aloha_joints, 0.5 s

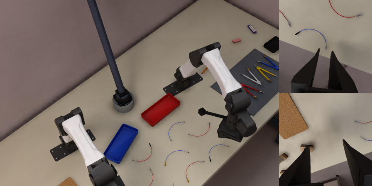R joints 0 26 73 83 88 2, 396 -295 122, -3 4 -100, 5 100 4, 75. L joints 8 29 75 75 90 32, 420 228 87, 1 0 -100, -42 91 -1, 26. Camera 1022 -437 1469, -55 28 -78, 53 84 -7
[0.134, 0.510, 1.314, 1.305, 1.572, 0.565, 0.35, -0.008, 0.453, 1.268, 1.447, 1.534, 0.043, 1.00]

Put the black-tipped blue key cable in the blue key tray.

[0.086, 0.622, 1.276, 1.235, 1.568, 0.591, 0.35, -0.008, 0.453, 1.268, 1.447, 1.534, 0.043, 1.00]
